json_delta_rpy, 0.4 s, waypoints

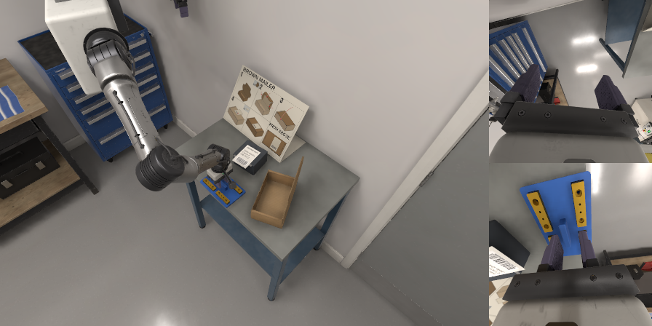R 284 -438 931, 0 0 -100, -94 -35 0, 30. L 400 378 1274, 0 0 -100, 0 -100 0, 94. Base. Camera 116 -1109 1949, 23 56 -79, 92 -39 -1

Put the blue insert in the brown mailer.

{"right": {"position": {"x": 6.2, "y": 20.2, "z": 12.1}, "rotation": {"roll": 0.1, "pitch": 0.1, "yaw": -0.1}}, "left": {"position": {"x": 0.0, "y": 0.3, "z": 0.2}}, "base": {"forward": -0.1, "left": 0.0, "turn_left": 0.0}}
